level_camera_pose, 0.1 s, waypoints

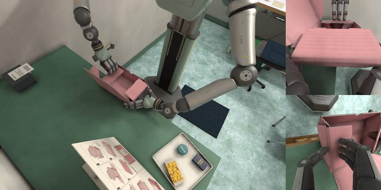R -150 717 633, 35 90 -25, 73 -43 -53, 28, tips 0 -24 145, 23 22 146, 0 21 146, -23 21 146. L 1 769 503, -81 25 53, 56 8 83, 126, tips 0 103 124, 23 -101 129, 0 -87 138, -23 -85 140. Base. Camera 1577, 6 84 54, 100 -7 0
R462679408535590475573457447028t500500500i500500500m500500500r500500500 L500692376419525553556508583126t500500500i500500500m500500500r500500500 B500500500

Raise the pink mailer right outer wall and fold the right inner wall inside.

R462680409534591476573458446027t500499500m500500501r500496499 L500692375419525553556507583126t500495504i500503503m500503503r500501501 B500500501
